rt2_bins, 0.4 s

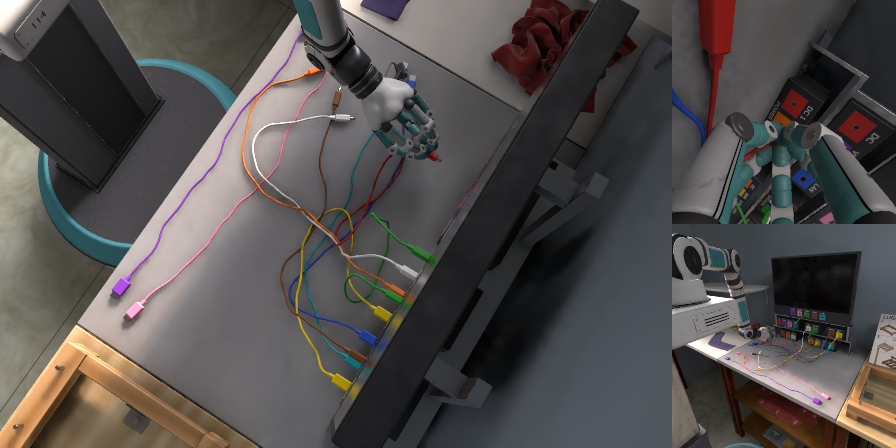R 675 204 63, 90 -11 -42, 33 -44 84, 2, tips 0 -15 145, 3 -5 143, 5 6 144, -5 1 143, -17 -1 144. Base. Camera 748 -245 1274, -11 19 -98, 85 53 1

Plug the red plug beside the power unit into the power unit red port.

0 156 128 122 127 127 128 249 128 126 129 131 127 131 130 130 131 126 131 131 126 127 130 128 128 128
